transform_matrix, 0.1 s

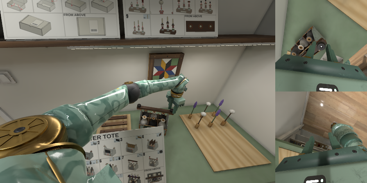R 312 -454 1041, 1 -2 -100, -100 8 -1, 48. L 608 202 1005, 0 0 -100, -44 -90 0, 35. Base. Head 42 34. Camera 109 59 1466, 62 56 -56, 67 -74 0
right matrix: -0.082 -0.997 0.007 0.312 -0.996 0.082 -0.025 -0.454 0.024 -0.009 -1.000 1.041; gripper: 0.048
left matrix: 0.899 -0.438 -0.002 0.608 -0.438 -0.899 0.000 0.202 -0.002 0.001 -1.000 1.005; gripper: 0.035
base: 0.000 0.000 0.000
head: 0.734 0.594

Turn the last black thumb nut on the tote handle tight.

right matrix: -0.082 -0.997 0.008 0.312 -0.996 0.082 -0.025 -0.454 0.024 -0.010 -1.000 1.041; gripper: 0.049
left matrix: 0.965 -0.263 -0.003 0.608 -0.263 -0.965 -0.001 0.203 -0.002 0.002 -1.000 1.005
